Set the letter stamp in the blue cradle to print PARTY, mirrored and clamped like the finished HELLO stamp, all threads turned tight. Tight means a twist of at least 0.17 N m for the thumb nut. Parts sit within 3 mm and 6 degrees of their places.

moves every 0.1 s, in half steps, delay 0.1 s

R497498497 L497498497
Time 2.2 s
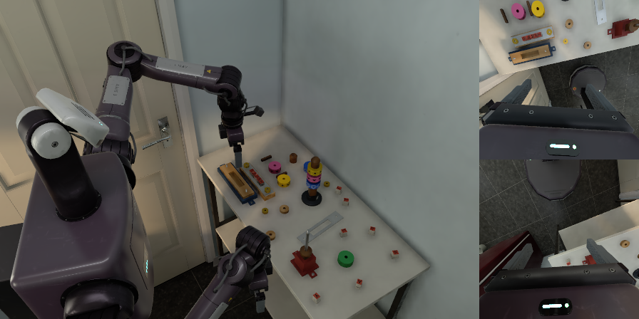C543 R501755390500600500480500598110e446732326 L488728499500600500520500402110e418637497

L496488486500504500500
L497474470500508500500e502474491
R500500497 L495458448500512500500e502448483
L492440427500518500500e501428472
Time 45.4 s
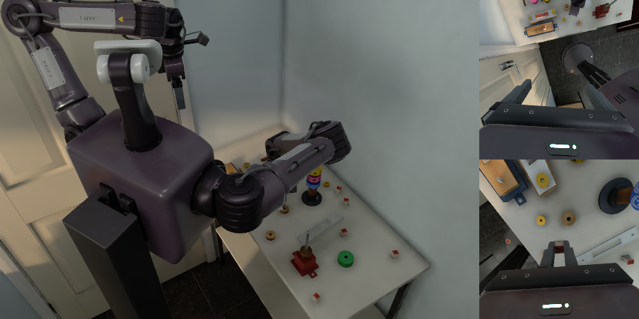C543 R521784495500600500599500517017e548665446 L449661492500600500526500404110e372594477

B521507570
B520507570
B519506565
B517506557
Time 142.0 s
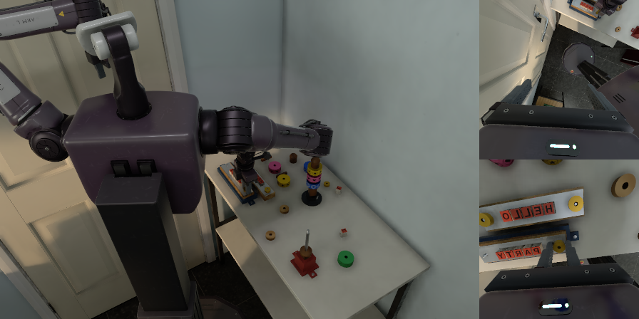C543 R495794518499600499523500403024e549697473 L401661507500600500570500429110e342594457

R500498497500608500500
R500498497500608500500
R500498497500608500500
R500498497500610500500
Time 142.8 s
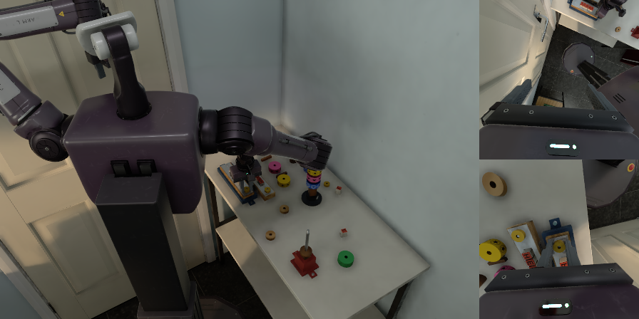C543 R495794518499600500403500476024e547702468 L401661507500600500570500429110e342594457

R500498497500610500500
R500498497500610500500
R500498497500600500510
R500498497500562500500
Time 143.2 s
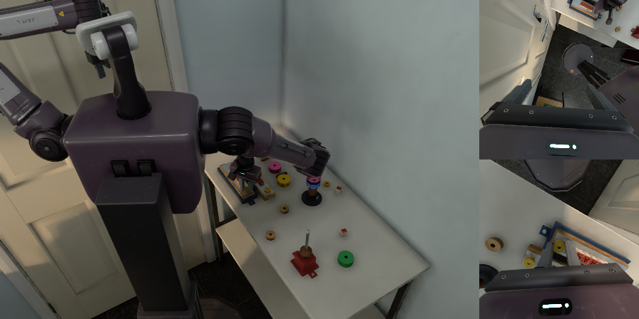C543 R495794518500600500423500563024e545707464 L401661507500600500570500429110e342594457

R500498497500522500500
hold
hold
hold
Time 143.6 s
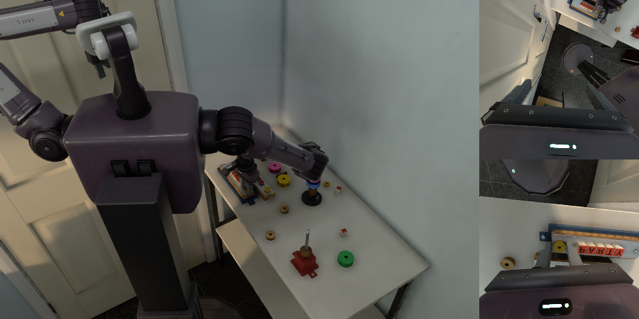C543 R496794517500600500436500577034e544708464 L401661507500600500570500429110e342594457

hold
hold
R498500499500454500500
R498500499500408500500
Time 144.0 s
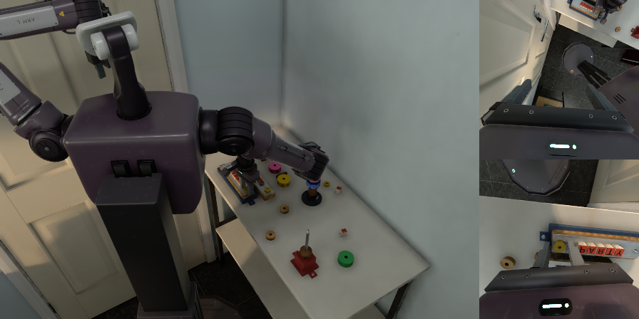C543 R496794517500600500432500573034e544708464 L402661507500600500570500429110e342594457

R498498499500392500500
R498498499500392500500e510478522
R498498499500392500500
R498498499500390500500
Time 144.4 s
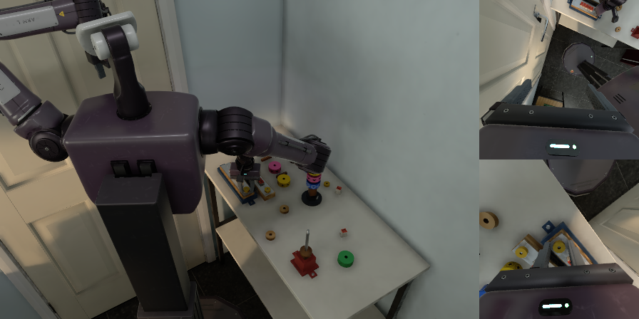C543 R495794518500600500400500501034e546704467 L402661507500600500570500429110e342594457

R498498496500390500500
R500498497502392501500
R498498499502392501500
R498498499500392500500
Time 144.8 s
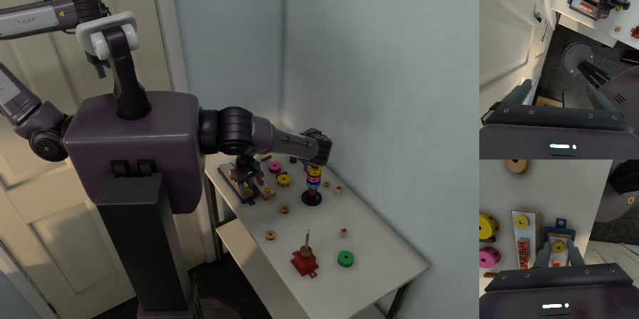C543 R495794517499600500432499426034e548700470 L402661507500600500570500429110e342594457

R500500497500392500500
R500500497500392500500
R498498499501390498500
R498498499501390498500
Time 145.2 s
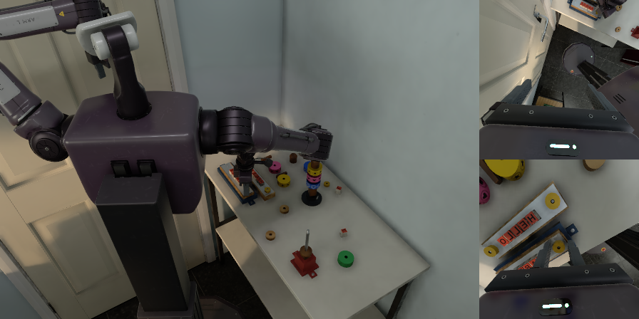C543 R495794517500600499509499400034e549697473 L402661507500600500570500429110e342594457

R500498497500390500500
R500498497500392500500e503482518
R498498499500392500500
R498498499500392500500
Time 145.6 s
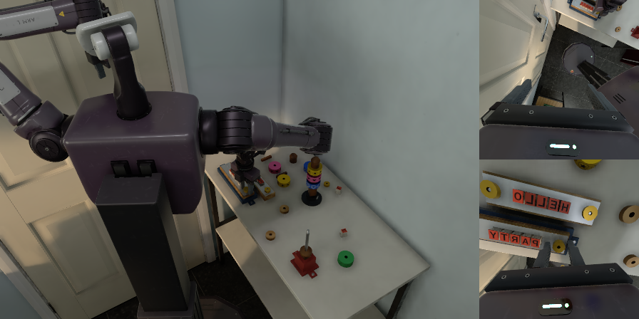C543 R495794517500600499580500440034e549694476 L402661507500600500570500429110e342594457

R500498497500392500500
R501498498500390500500
R498498499500390500500
R498498499502392501500
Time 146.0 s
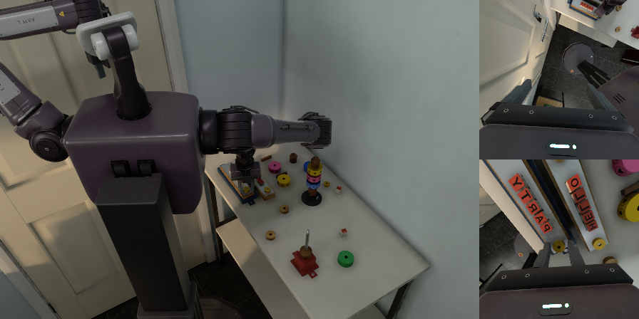C543 R496794518501600499598500519034e549691479 L402661507500600500570500429110e342594457

R498498499502392501500
R500500497500392500500
R498500499500390500500
R500498500500390500500e496480520
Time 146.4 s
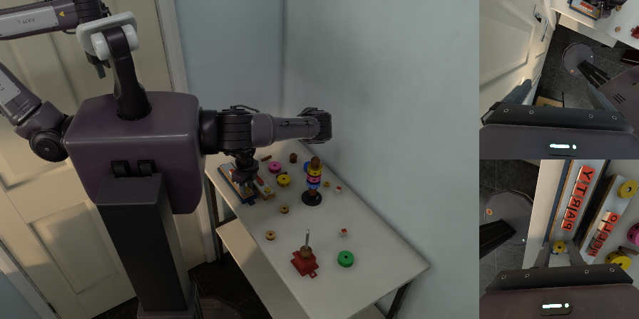C543 R495794517500600500543500590034e549688482 L402661507500600500570500429110e342594457

R498498499500392500500
R498498499500400500466
R498498499500438500500
R500498497500478500500
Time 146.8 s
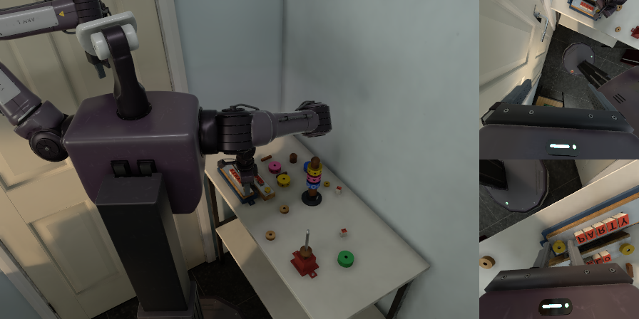C543 R495794518500600500479500598034e549684484 L401661507500600500570500429110e342594457

hold
hold
hold
R500498497500508500500
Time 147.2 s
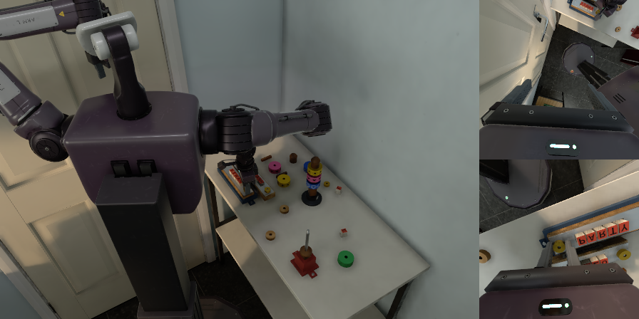C543 R495794518500600500475500597024e549684485 L402661507500600500570500429110e342594457

R500498497500546500500
R500500497500588500500
R500500497500606500500
R500500497500608500500
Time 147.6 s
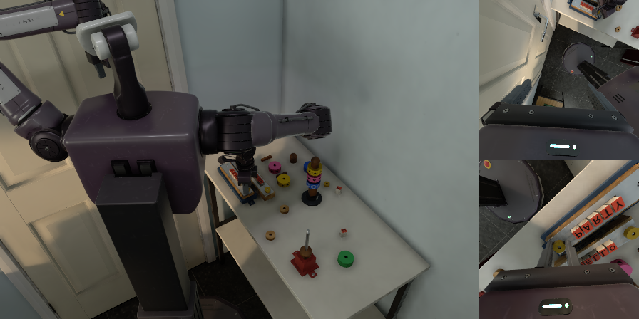C543 R495794518500600500520500598024e549686483 L402661507500600500570500429110e342594457

R500500497500608500500
R500500497500610500500
R500500497500610500500
R500500497500608500500
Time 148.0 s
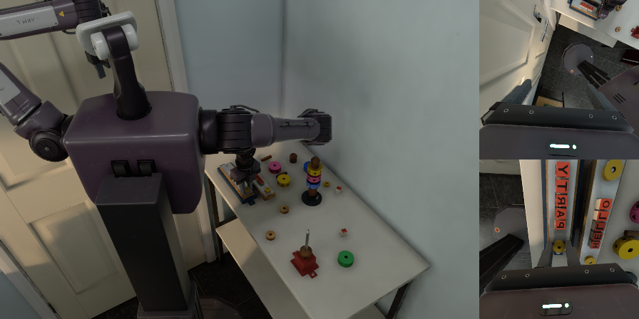C543 R495794518500600500586500551024e549689480 L401661507500600500570500429110e342594457

R500500497500608500500
R500500497500610500500
R500500497500610500500e497510495
R500500497500608500500
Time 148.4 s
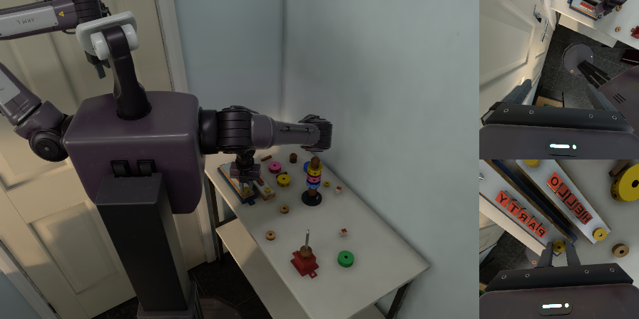C543 R495794518500600500596500471024e549693477 L401661507500600500570500429110e342594457

R500500497500608500500
R500500497500610500500
R500500497500610500500
R500500497500608500500
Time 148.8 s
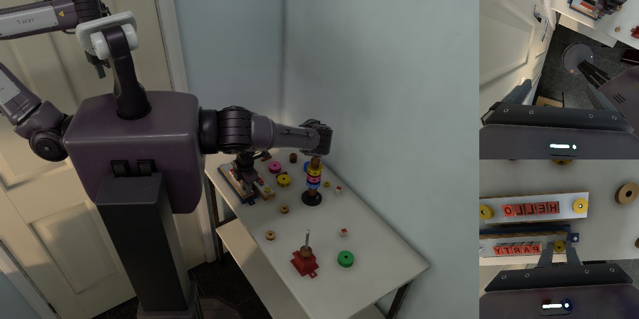C543 R495794518500600500543500410024e549695475 L401661507500600500570500429110e342594457

R498500499500608500500
R498500499500608500500
R498500499500610500500
R498500499500610500500e497512492
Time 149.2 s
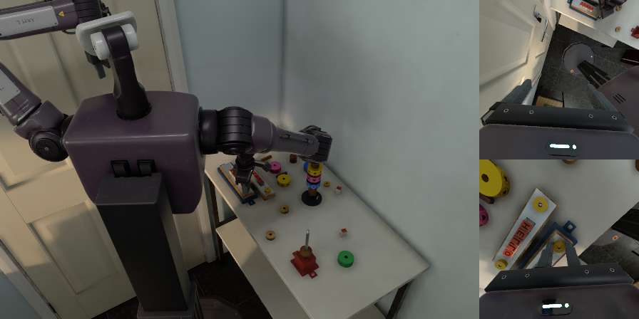C543 R495794518500600500462500407024e548699472 L402661507500600500570500429110e342594457

R500500497502608501500
R500500497502608501500
R500500497500608500500
R500500497500610500500
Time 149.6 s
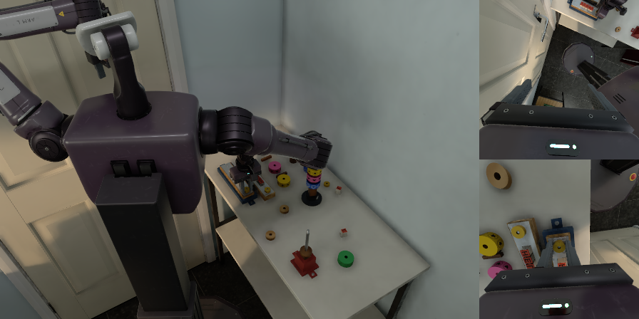C543 R495794518500600500406500466024e548702469 L401661507500600500570500429110e342594457

R498500499500610500500
R498500499500610500500
R500500497500608500500e491514492
R500500497500600500510
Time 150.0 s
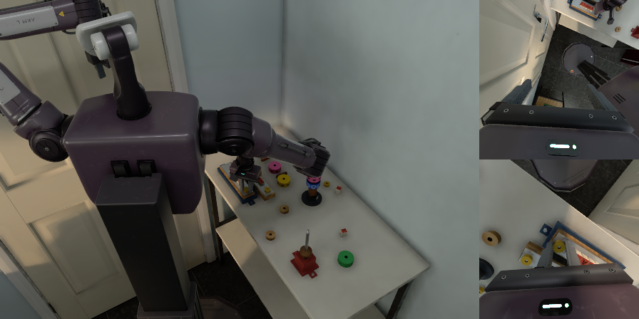C543 R495794518500600501412500547024e545706466 L402661507500600500570500429110e342594457

R500500497500564500500
hold
hold
hold
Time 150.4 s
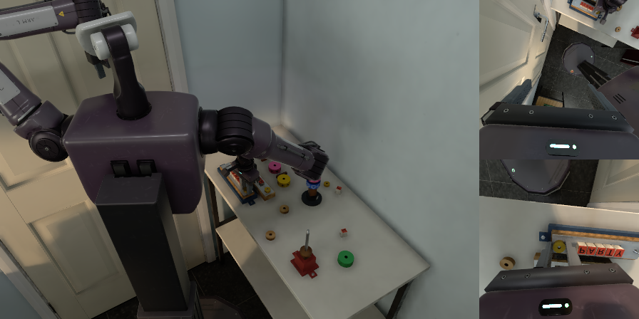C543 R496795517500600500436500576033e544707464 L401661507500600500570500429110e342594457

hold
hold
hold
R497496500500458500500
R497496500500416500500
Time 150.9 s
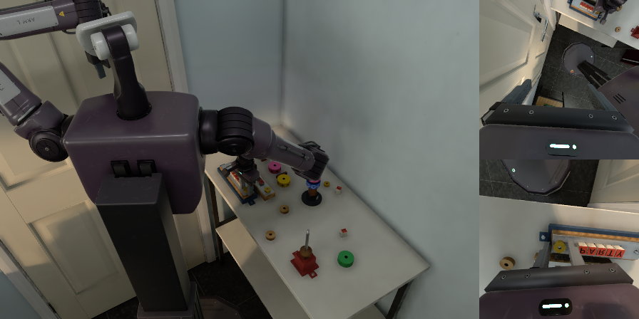C543 R495795517500600500432500573034e544708464 L402661507500600500570500429110e342594457

R498498499500400500500
R500498497500400500500
R500498497500400500500
R498498499500400500500
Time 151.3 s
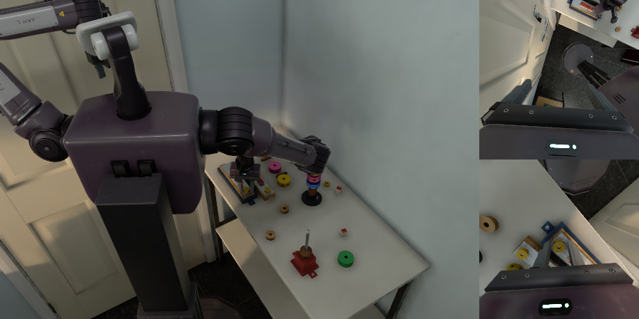C543 R495794518500600500400500498034e546704467 L402661507500600500570500429110e342594457

R500498500500400500500
R498498499500400500500
R500498497500400500500
R500498497500400500500
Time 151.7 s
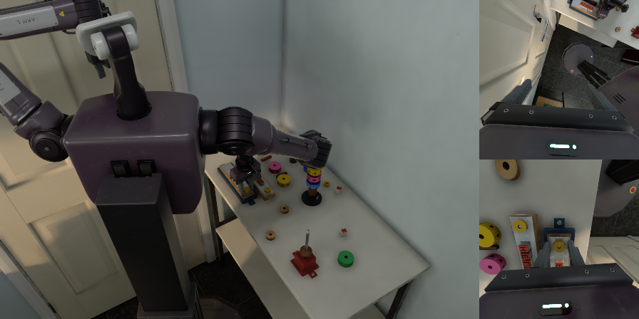C543 R495794518500600500423500436034e547701470 L402661507500600500570500429110e342594457

R500498497500400500500e504482517
R498500499500400500500
R498498499500400500500
R500498497500400500500
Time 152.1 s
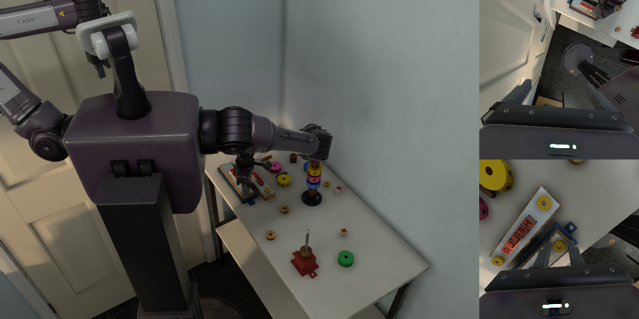C543 R495794518500600500489500401034e548698473 L402661507500600500570500429110e342594457

R498498499502400501500
R497500497500400500500
R500498497500400500500
R500498500500400500500
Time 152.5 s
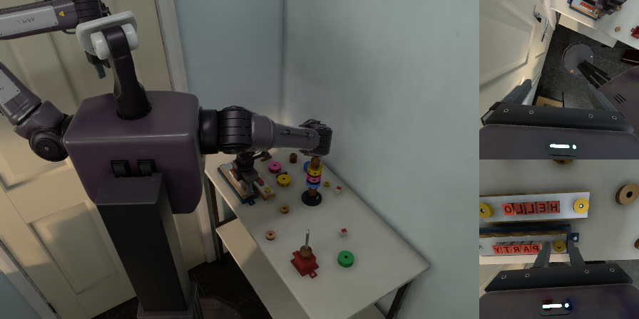C543 R495794518500600499568500427034e549695476 L402661507500600500570500429110e342594457

R500498497500400500500
R498498499500408500466
R498498499502444501500
R500500497500480500500
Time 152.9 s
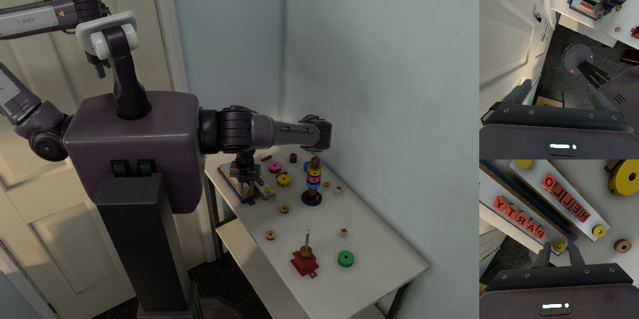C543 R495794518500600499598500478034e549693477 L402661507500600500570500429110e342594457

hold
hold
R498498499
R498498499500508500500
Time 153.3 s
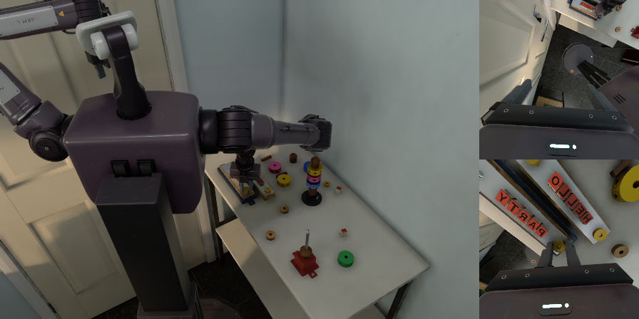C543 R495794518500600499598500482024e549693478 L402661507500600500570500429110e342594457

R498498499500542500500
R498498499501578498500e500506497
R498498499501596498500
R498498499500600500500
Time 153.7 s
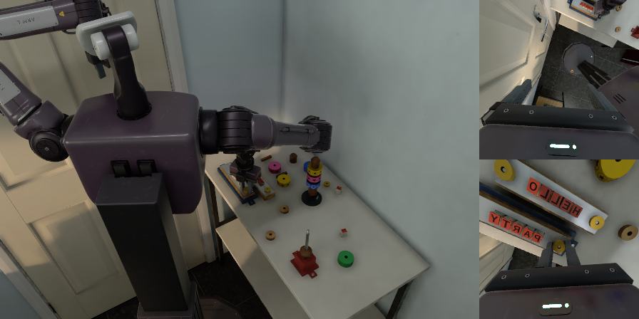C543 R495794518500600499583499445024e549693477 L402661507500600500570500429110e342594457

R498498499500600500500
R500498497500598500500
R500498497500598500500
R500498497500598500500
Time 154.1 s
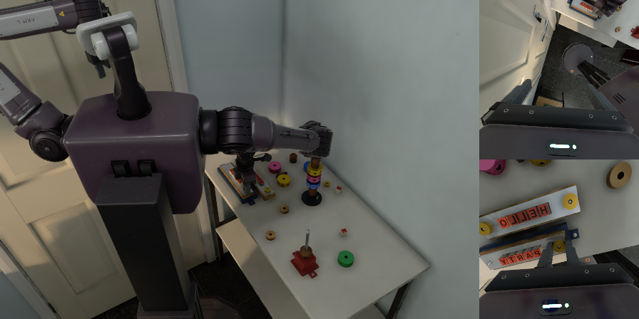C543 R495794518499600499522500403024e549696474 L402661507500600500570500429110e342594457

R498498499500600500500
R498498499500600500500
R500498497500598500500
R500498497500598500500e494510495
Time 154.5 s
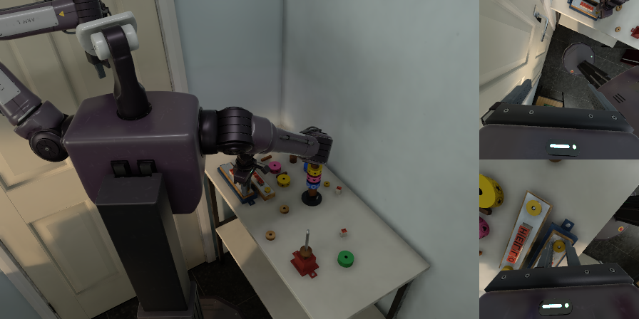C543 R495795518499600500449500414024e548699471 L402661507500600500570500429110e342594457

R500498497500600500500
R500498497500600500500
R500498497500598500500
R500498497500592500500
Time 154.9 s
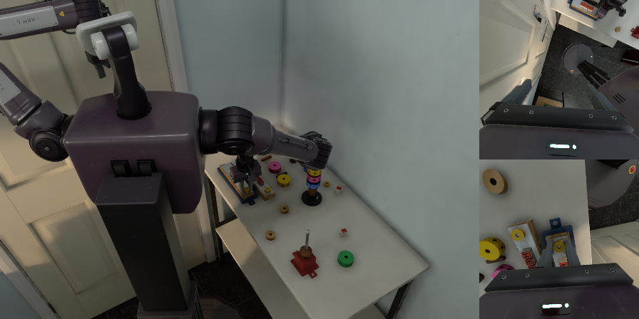C543 R495795518500600501404500472024e547702469 L401661507500600500570500429110e342594457

R500498497500560500500
hold
hold
hold
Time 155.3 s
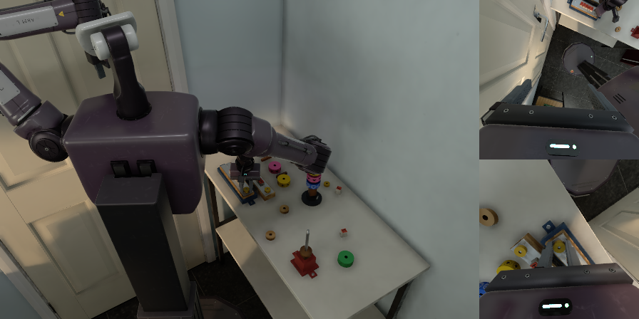C543 R495795517500600501400500506024e546704467 L401661507500600500570500429110e342594457

R500498500500500500510
R500498500500502500507
hold
R500498500500500500500
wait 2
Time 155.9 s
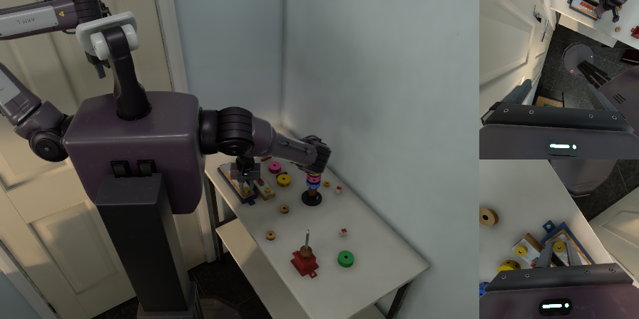C543 R496794518500600500400500507031e546704467 L402661507500600500570500429110e342594457

R498494496
R498482496
R500480497500500500482
R498488499
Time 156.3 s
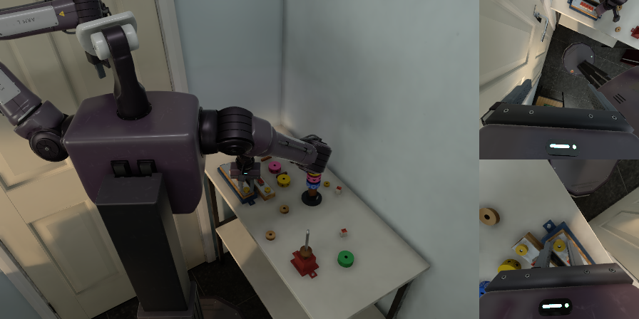C543 R495793518500600500400500506031e547704467 L402661507500600500570500429110e342594457

hold
hold
R500502497
R500506497
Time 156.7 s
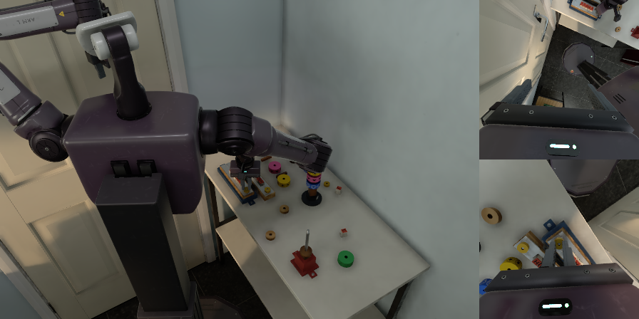C543 R495791518500600500400500506013e547703467 L402661507500600500570500429110e342594457

R500510497
R498510499
R498512499
hold
